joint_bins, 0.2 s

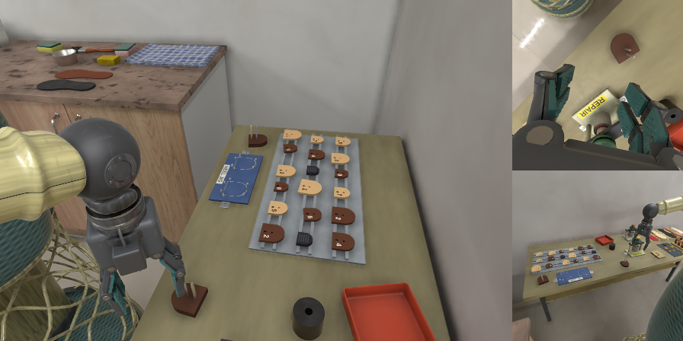R joints 127 30 63 120 -65 -71 -55, 584 -18 157, 1 0 -100, 73 68 0, 72. Torso joints 527. Base. Camera 860 -217 591, -33 72 -61, 92 39 -4

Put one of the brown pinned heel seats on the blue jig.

123 125 133 126 125 126 102 164 129 128 128 128
